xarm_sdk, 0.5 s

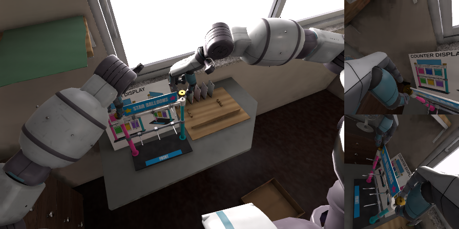R 657 151 366, 0 -1 -100, 54 84 -1, 11, tips 22 37 153, 23 81 154, 9 55 80. L 612 438 369, 0 0 -100, -63 -77 0, 20, tips 22 -30 153, 23 -86 155, 8 -54 93. Base. Camera 132 279 865, 63 -9 -77, -21 -98 -5
right.set_servo_cartesian([657.3, 150.6, 365.9, -179.3, 0.3, 147.6])
right.set_gripper_position(80)
right.move_thumb(21.7, 36.6, 153.2)
right.move_index(23.4, 81.0, 154.4)
right.move_middle(8.8, 55.3, 79.5)
left.set_servo_cartesian([611.8, 437.8, 368.6, -180.0, -0.2, -39.4])
left.set_gripper_position(142)
left.move_thumb(21.7, -29.9, 153.0)
left.move_index(22.8, -86.2, 154.7)
left.move_middle(8.3, -54.2, 93.5)
base.move(0.0, 0.0, 0.0)

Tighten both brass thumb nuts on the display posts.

right.set_servo_cartesian([656.0, 151.9, 367.2, -179.6, 0.3, 147.7])
right.set_gripper_position(0)
right.move_thumb(22.6, 48.2, 150.3)
right.move_index(25.0, 70.1, 151.5)
right.move_middle(8.9, 54.8, 79.7)
left.set_servo_cartesian([615.0, 433.8, 369.1, -180.3, 0.5, -36.7])
left.set_gripper_position(144)
left.move_thumb(21.8, -29.9, 153.1)
left.move_index(22.7, -86.5, 154.8)
base.move(0.1, -0.1, 0.0)
